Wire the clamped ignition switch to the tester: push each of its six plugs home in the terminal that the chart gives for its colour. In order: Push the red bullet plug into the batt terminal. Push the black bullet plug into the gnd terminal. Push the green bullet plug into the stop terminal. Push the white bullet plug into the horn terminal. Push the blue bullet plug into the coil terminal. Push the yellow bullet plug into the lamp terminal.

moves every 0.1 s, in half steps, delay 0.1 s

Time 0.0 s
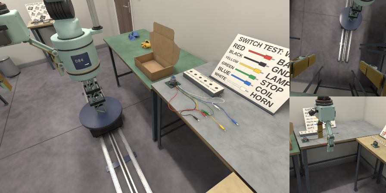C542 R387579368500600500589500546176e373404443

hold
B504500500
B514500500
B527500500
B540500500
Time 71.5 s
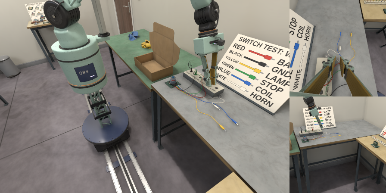C542 R584625410518591462407503464019e510447455

R507524480480496493500
R507524477478496491500
R507530474474496490500
R507534471472494489500
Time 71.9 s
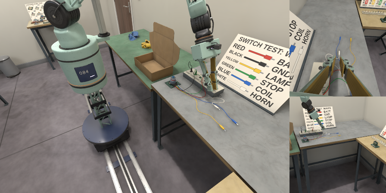C542 R585630405523584450408502461019e515454457

R508540467468494488500
R510544461464492487500
R512544465467492486500
R510536471471494488500
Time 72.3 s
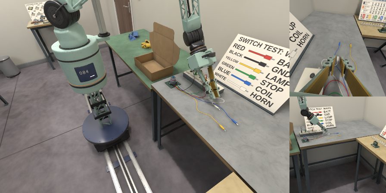C542 R587639397532569435410501456019e523468458

R505522483480496493500
R502512494490498496500
hold
hold
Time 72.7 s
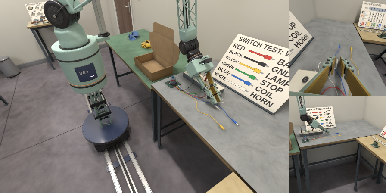C542 R588641395536562430411500454019e526475459

hold
hold
hold
R500502500499500499494
R500506497493500496500
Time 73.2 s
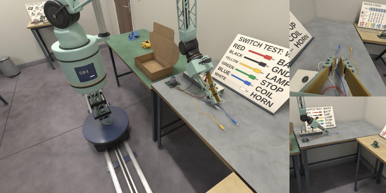C542 R588642395536562430411500454019e527476459

R501510496487500494500
R502514494481500491500
R502516494478502489500
R504522496484500491500
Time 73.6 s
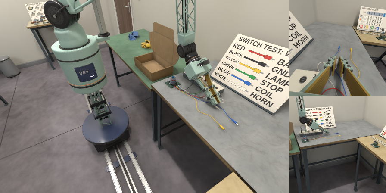C542 R588644394538553425411500455013e531485462

R503524497490500496500
R500514497494500498500
hold
R499502501
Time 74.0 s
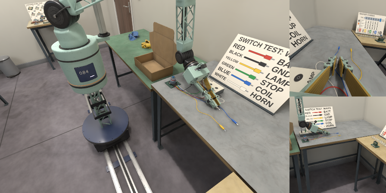C542 R589647393540547421411500455013e533492463

hold
R500502500500500500487
hold
hold
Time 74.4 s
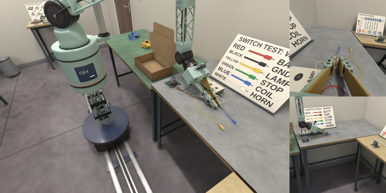C542 R589647393540547421411500455013e534492463

hold
hold
hold
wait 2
R506476505509500505500
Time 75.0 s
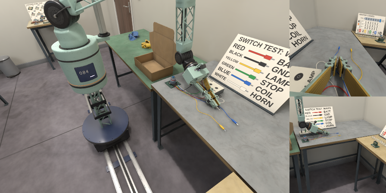C542 R589648393540547421411500455008e534492463

R512452513516500509500
R522440527526502515500
R536444537535500518500
R542450543537500519500
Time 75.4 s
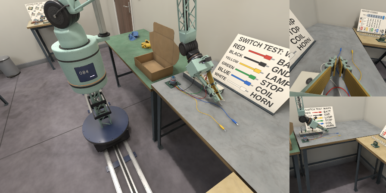C542 R593637398535561429411499455008e527474463

R542452543535500518500
R538460539532498515500
R530466532529498512500
R524468527526498510500
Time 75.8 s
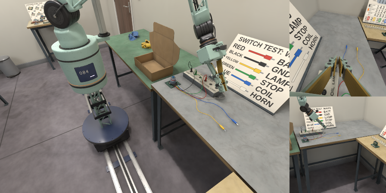C542 R601629406527578443411498455008e520460463

R522472527523498510500
R519474527522498509500
R514476526522500509500
R512478526523500510500
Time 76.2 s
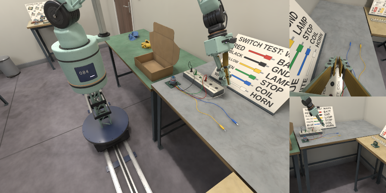C542 R604623412521587456411499455008e516455461

R510478528525500511500
R506478529525500511500
R503478532525498511500
R497478537528498514500
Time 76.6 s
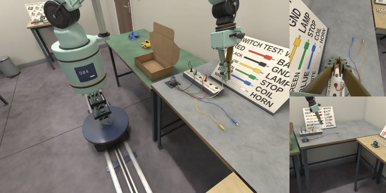C542 R606618418514594470411499455008e514453459

R493478542532500515500
R485480548536500516500
R478480552538500517500
R475482553539500519500
